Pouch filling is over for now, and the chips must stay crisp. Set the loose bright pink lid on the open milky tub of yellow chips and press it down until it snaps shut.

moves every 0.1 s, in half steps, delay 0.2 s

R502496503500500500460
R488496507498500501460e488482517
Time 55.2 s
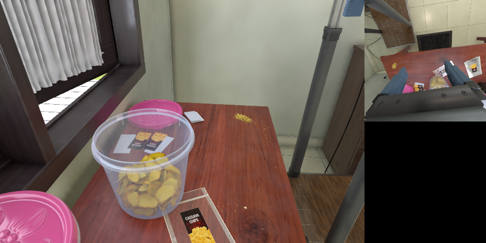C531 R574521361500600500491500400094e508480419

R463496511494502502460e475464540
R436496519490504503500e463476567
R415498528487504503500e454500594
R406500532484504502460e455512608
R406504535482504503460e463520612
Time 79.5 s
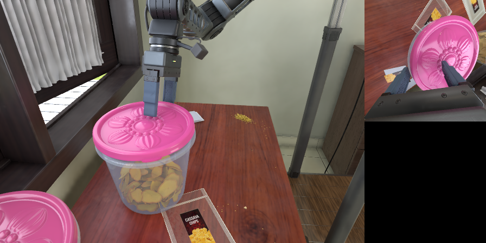C531 R482571375488594467467465412081e517538476

hold
hold
R502496503500500500505
R503490508
R506476511e492490509
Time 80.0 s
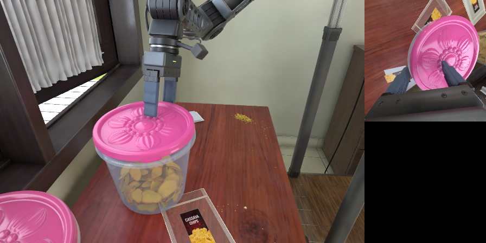C531 R482571375488594468467465412081e517538476

R507460515501500502496
R508450514501500502496
R507448509500500500496
R499454496
R493466478502500499496
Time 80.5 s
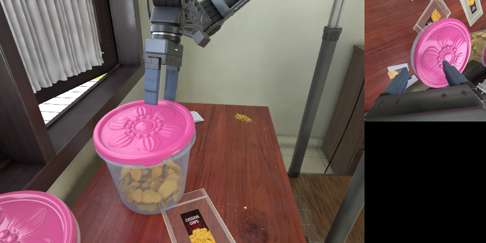C531 R483564378487594468467465412086e515536479

R486484455e479472460
R479498440e481472449
R477506434e486476445
R478512436498500501496e491480446
R484512449
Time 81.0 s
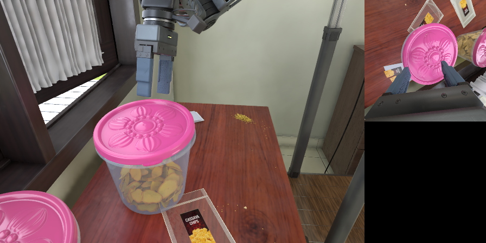C531 R480557369488594469467467412078e510529470

R488506469498500501496
R495502484
R500498497498500501496
R501496502
R501496502500500500496
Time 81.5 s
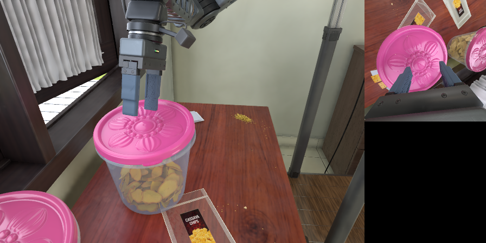C531 R475560357488594468467466412070e509525459

hold
R502496503500500500496
hold
R501496502500500500496
hold
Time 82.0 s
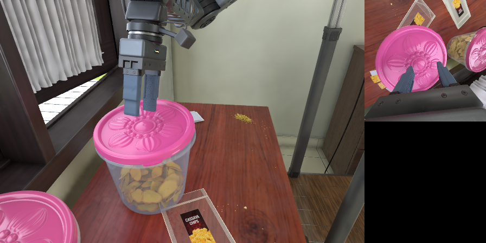C531 R475560357488594468467466412058e509525459

R503496500500500500496
hold
R501496502498500501496
hold
R504496502500500500496
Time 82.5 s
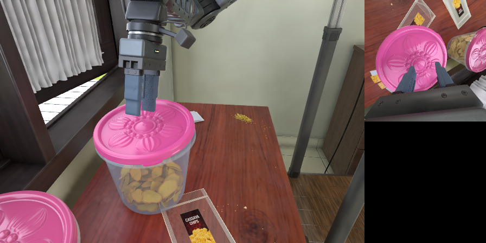C531 R475560357488594468467466412050e509525459

hold
R501496502500500500496
hold
R501496502500500500496
hold
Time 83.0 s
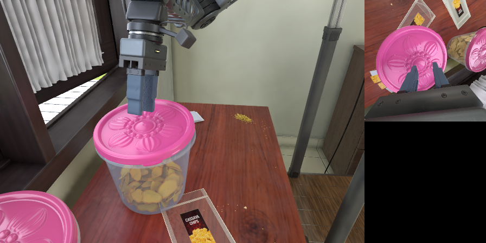C531 R475560357488594468467466412038e509525460

R503496500500500500496
hold
R501496502500500500496
hold
R502496503500500500496
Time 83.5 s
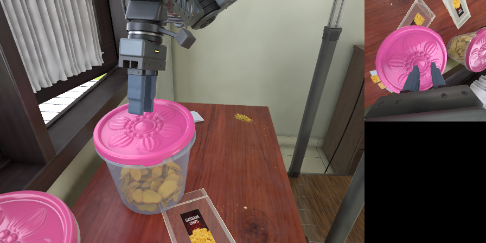C531 R475560357488594468467466412030e509525459

hold
R503498500498500501496
hold
R503496500501500502496
hold
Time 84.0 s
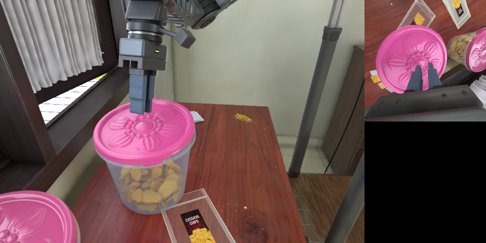C531 R475561357488594468467465412018e509525460

R501496502500500500496
hold
R502496503500500500497
hold
R503496500500500500497
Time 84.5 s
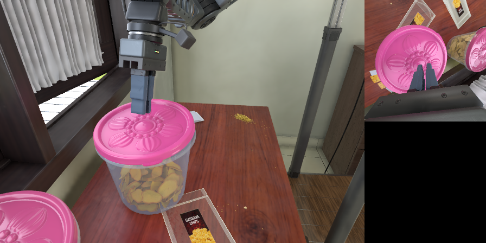C531 R475561357488594468467466412010e509525459

R497496487
R485498458502500499500
R476500433504500499500
R471504416507500499500e497444401
R469508415508500497500e505438389
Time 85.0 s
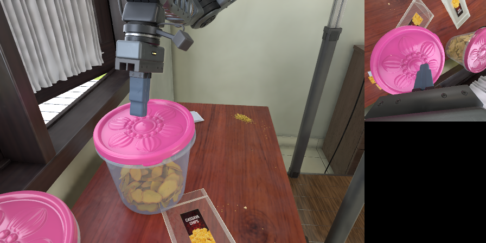C531 R473561353488594469467467412000e508523455

R471514421508500497500e520442386
R476520430506500501500e531450393
R482524448
R488528469
R495522486
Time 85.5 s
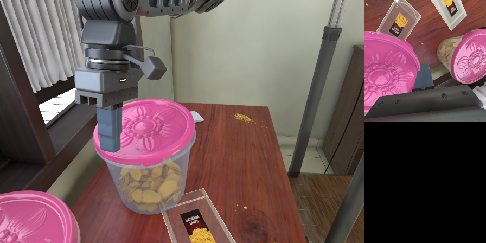C531 R465566331491597476466474410000e512508425

R500512497500500500500
R503506508
R507500515
R510496525
R513496530
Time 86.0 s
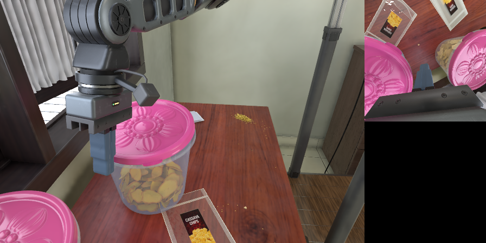C531 R464572327491597476466474409000e516506418

R512498529
R510496523
R509496515
R506496511
hold
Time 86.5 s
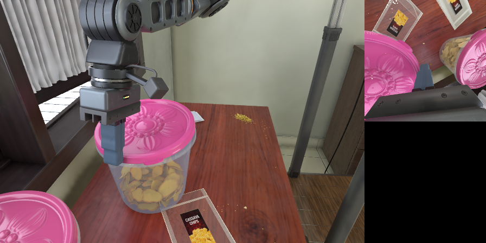C531 R466572333491597476466474410000e513512428

hold
hold
hold
hold
R502494503
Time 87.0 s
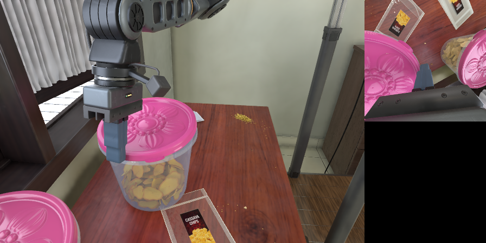C531 R467572335491597476466474410000e512513429

hold
hold
hold
hold
hold
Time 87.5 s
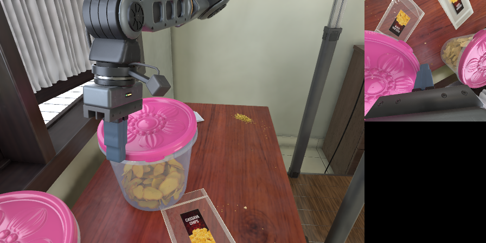C531 R467572335491597476466474410000e512513430

R501494494498512501500
R500494487498524501500
R503496485498530501500e506494485
R505496486498534504500e506496488
R509496488498534504500
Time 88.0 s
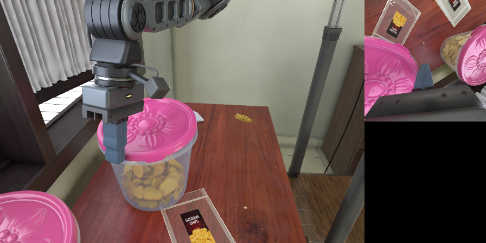C531 R466571333488596476458474413000e513513428

R513496490498534501500
R514498495498534501500
R515500493498532504500
R516500495498532504500
R516498498498534501500
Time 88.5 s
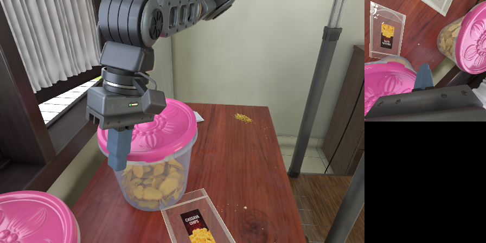C531 R468572330479596480433471432000e515514425

R516500501498534501500
R516500501498534504500
R514500502498534504500e507502489
R514500505498534501500
R513498507498534501500
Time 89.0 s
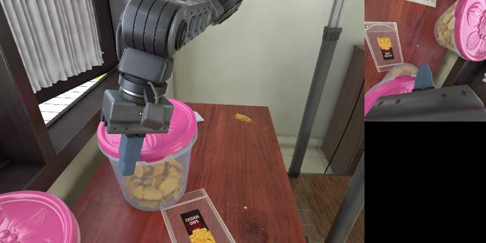C531 R472573329471595487415468457000e519516422

R513498507500532503500
R509500508500530503500
R507500509498526501500
R505498506498516501500
hold
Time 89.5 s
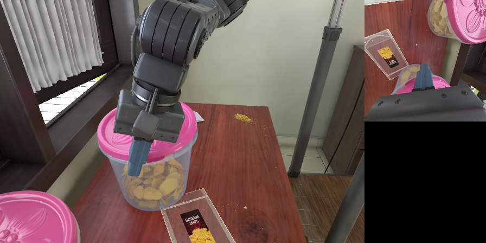C531 R475574330467594496407466486000e521517419

hold
R510494503500492500500
R518494504500484500500
R525496503500478500500
R532496503500472500500e492516529
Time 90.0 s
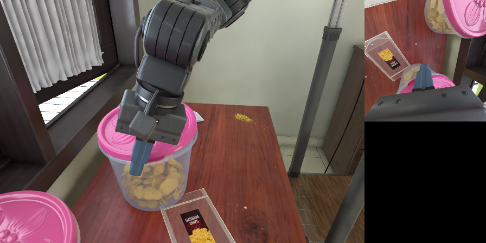C531 R476574331466594497406466491000e522518419

R535498506500468500500e489516534
R535498506500468500500
R528496506500476500500
R521496507500484500500
R511496504500490500500
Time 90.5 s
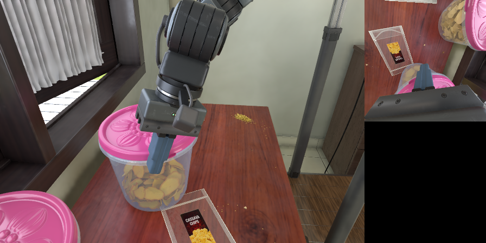C531 R484574331468594488412466466000e519523427

R504496502
hold
hold
hold
hold
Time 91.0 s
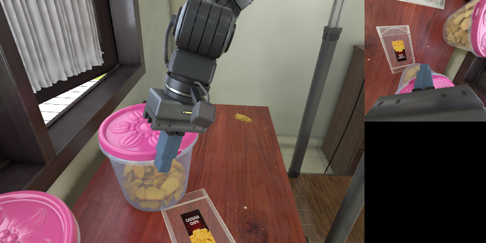C531 R486574332469594485415466459000e519524429

R500488497
R500476490
R499458493
R501444504
R494444528e477486523
R485454552e473496546
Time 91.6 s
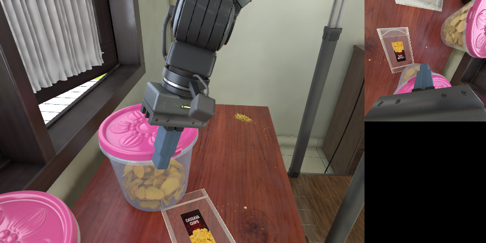C531 R486570330469594485415466459000e518522428

R476472577e476514567
R471490590e481524580
R468502593e485528582
R472510585e493528576
R482516562e500524553
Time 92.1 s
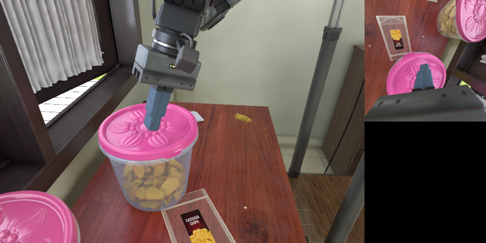C531 R481560346469594485415465459000e512523442

R491518537e505516532
R495512516
R499502506
hold
hold
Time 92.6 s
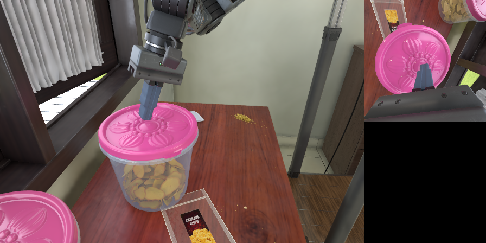C531 R476565360469594485415466459000e512529455

R501506502
R500514503
R501516502
R501512502
R503508500
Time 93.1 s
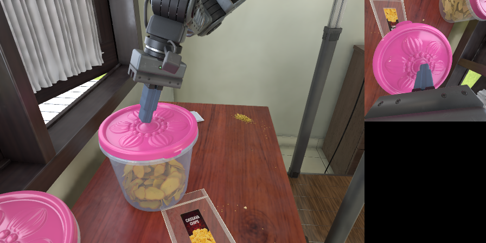C531 R476567361469594485415466459000e513530455

R501508502
R501512502
R501514502
R501518502
R501520502
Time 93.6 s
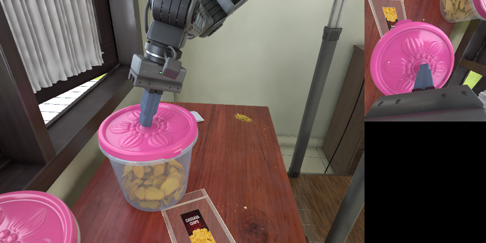C531 R475569360469594485415465459000e514531455

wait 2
R501520502
R501524502
R504530502
R502532503
R501536502
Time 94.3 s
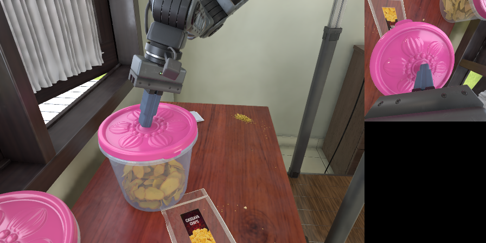C531 R475569360468594485416465459000e514531455

hold
hold
hold
hold
hold
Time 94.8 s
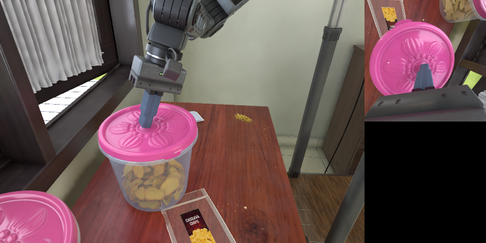C531 R475570360468593484416464460000e514531455

R504514502e497498500
R504492502
R504468502
R508444504500500500540
R524428514500500500540e486480505
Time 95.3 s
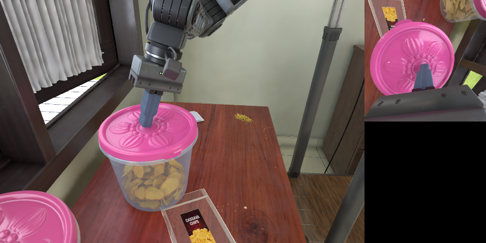C531 R475569360469594485415465459000e513531455

R542426525500500500540e488486514
R561438536500500500540e497502522
R576454545500500500540e506516528
R585470551502500499540e514524527
R585482551502500499540e518528527
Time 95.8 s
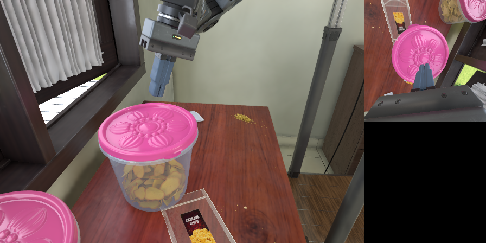C531 R484553365469594485416465459005e511528458

R572488543500500500540e516526521
R554492534500502500540e512520516
R532496518502502499540
R511498507502500499540
R504498502500500500535
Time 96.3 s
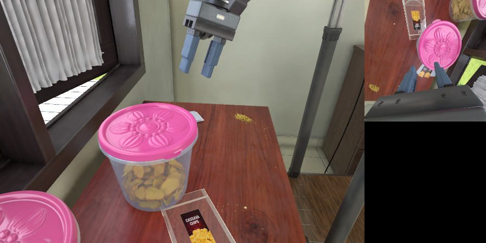C531 R503548377469594484415465460050e515534465

R501498502500500500500
hold
hold
hold
hold
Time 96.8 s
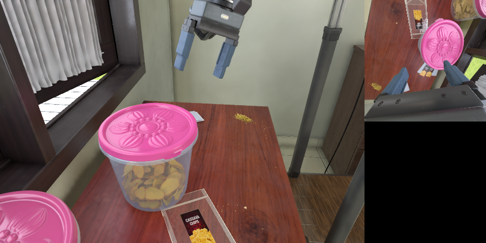C531 R504548378469594485415466459094e515535465

hold
hold
hold
hold
hold
